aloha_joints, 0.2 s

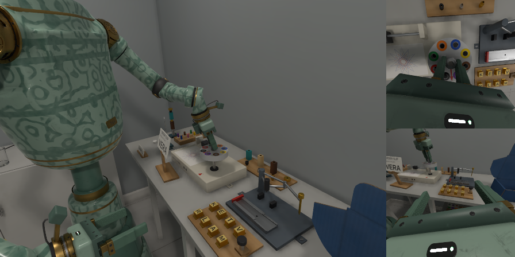R joints -28 25 6 91 147 -67 66, 298 -256 175, 65 76 -8, 75 -61 25, 110. L joints 34 28 -56 98 60 -109 -72, 448 175 166, 28 12 -95, 37 -93 0, 23. Torso joints 516. Base. Camera 543 -630 543, -19 92 -35, 98 18 -8
[0.595, 0.488, -0.977, 1.702, 1.046, -1.898, -1.250, 0.21, -0.484, 0.431, 0.112, 1.593, 2.572, -1.167, 1.158, 1.00, 0.516, 0.000, 0.000, 0.000]

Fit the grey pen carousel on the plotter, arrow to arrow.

[0.580, 0.518, -0.976, 1.711, 1.038, -1.870, -1.269, 0.00, -0.484, 0.431, 0.112, 1.592, 2.572, -1.167, 1.158, 1.00, 0.517, 0.000, 0.000, 0.000]
